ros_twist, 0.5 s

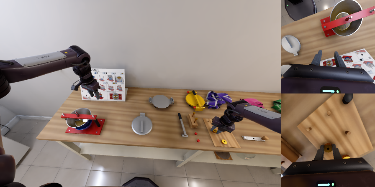R 503 -514 24, 0 0 -100, -49 -87 0, 27. L 572 341 254, -1 0 -100, 37 93 -1, 42. Base. Head 4 45. Camera 139 5 735, 71 5 -71, 7 -100 0

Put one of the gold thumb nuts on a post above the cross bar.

right_twist: {linear: {x: 0.004, y: 0.030, z: 0.075}, angular: {x: 0.00, y: 0.00, z: 0.03}}
right_gripper: {position: 0.000}
left_twist: {linear: {x: 0.000, y: 0.000, z: 0.000}, angular: {x: 0.00, y: 0.00, z: 0.00}}
left_gripper: {position: 0.042}
cmd_vel: {linear: {x: 0.000, y: 0.000}, angular: {z: 0.000}}
head: {pan: 0.00, tilt: 0.00}
